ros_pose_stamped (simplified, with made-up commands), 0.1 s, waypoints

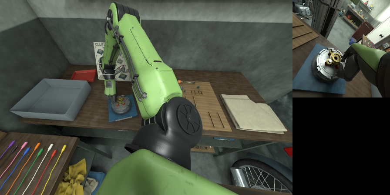R 425 -346 93, 0 1 -100, -44 90 1, 5, tips 18 32 106, 18 61 108, 7 44 74, -10 40 66. Base. Head -66 52. Camera 81 -69 611, 25 -56 -79, -91 -41 0
pose: {position: {x: 0.4246, y: -0.3457, z: 0.0930}, orientation: {x: -0.225, y: 0.974, z: 0.006, w: 0.001}}
gripper: {position: 0.0052}
thumb: {thumb_x: 0.0180, thumb_y: 0.0323, thumb_z: 0.1062}
index: {index_x: 0.0181, index_y: 0.0614, index_z: 0.1077}
middle: {middle_x: 0.0066, middle_y: 0.0436, middle_z: 0.0738}
ring: {ring_x: -0.0100, ring_y: 0.0403, ring_z: 0.0656}
base: {forward: 0.0000, left: 0.0000, turn_left: 0.000}
head: {pan: -1.153, tilt: 0.909}

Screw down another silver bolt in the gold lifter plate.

pose: {position: {x: 0.4246, y: -0.3467, z: 0.0932}, orientation: {x: -0.219, y: 0.976, z: 0.004, w: 0.001}}
gripper: {position: 0.0000}
thumb: {thumb_x: 0.0170, thumb_y: 0.0373, thumb_z: 0.1062}
index: {index_x: 0.0181, index_y: 0.0564, index_z: 0.1077}
middle: {middle_x: 0.0066, middle_y: 0.0431, middle_z: 0.0739}
ring: {ring_x: -0.0099, ring_y: 0.0403, ring_z: 0.0657}
head: {pan: -1.146, tilt: 0.909}
